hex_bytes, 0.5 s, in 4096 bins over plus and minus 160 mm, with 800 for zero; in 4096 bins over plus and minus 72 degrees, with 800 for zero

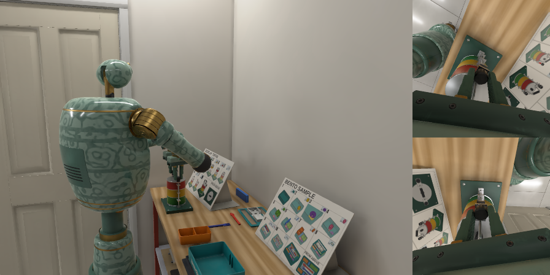R -154 496 1562, 0 100 -1, -83 -1 -55, 25. L -195 497 1692, -1 100 0, 83 0 55, 25. Base. Camera 1539, 0 17 98, 100 0 0

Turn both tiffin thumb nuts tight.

7FF7FC7F7807805E3DFF27FD8068007FF7FFE3FFF2800800800
